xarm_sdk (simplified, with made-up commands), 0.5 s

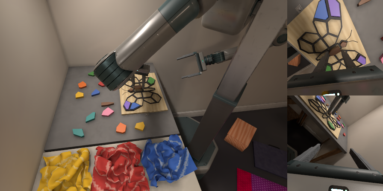R 233 -85 57, 74 54 -41, 65 -39 66, 128. L 352 249 39, 5 -14 -99, 92 39 0, 53. Base. Camera -126 853 691, 42 -59 -69, -78 -62 5
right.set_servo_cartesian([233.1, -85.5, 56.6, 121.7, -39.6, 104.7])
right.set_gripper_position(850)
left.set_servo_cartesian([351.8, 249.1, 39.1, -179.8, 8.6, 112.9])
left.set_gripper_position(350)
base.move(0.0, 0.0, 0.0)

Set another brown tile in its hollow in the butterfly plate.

right.set_servo_cartesian([233.0, -85.4, 56.6, 121.7, -39.6, 104.8])
left.set_servo_cartesian([350.5, 248.4, 24.0, -179.8, 8.6, 112.9])
left.set_gripper_position(313)
base.move(-0.1, -0.1, 0.0)
